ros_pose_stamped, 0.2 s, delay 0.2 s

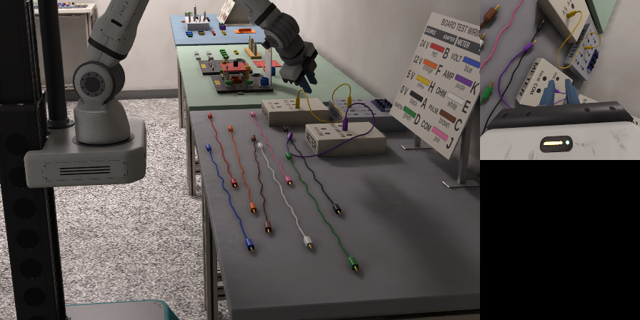R 624 3 180, 45 51 -74, 57 48 67, 20. Base. Camera 218 -1826 590, 11 94 -32, 99 -12 -1
pose: {position: {x: 0.6238, y: 0.0032, z: 0.1798}, orientation: {x: 0.378, y: 0.852, z: 0.345, w: 0.110}}
gripper: {position: 0.0203}
base: {forward: 0.0000, left: 0.0000, turn_left: 0.000}

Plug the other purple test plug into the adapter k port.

pose: {position: {x: 0.6003, y: 0.0127, z: 0.1575}, orientation: {x: 0.493, y: 0.787, z: 0.371, w: 0.035}}
